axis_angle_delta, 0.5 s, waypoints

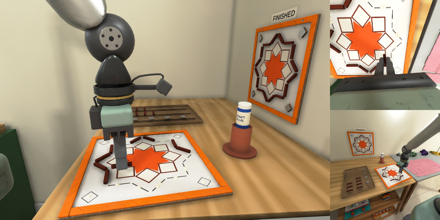R 421 98 823, 0 1 -100, 20 -98 -1, 7. Base. Camera 492 -230 1024, 5 96 -29, 100 -5 -1

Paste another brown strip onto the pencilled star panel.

position: -0.5 -2.2 -1.0; rotation: -0.07 -0.01 -1.00 4.0; gripper: 0.6
base: 0.0 0.0 0.0
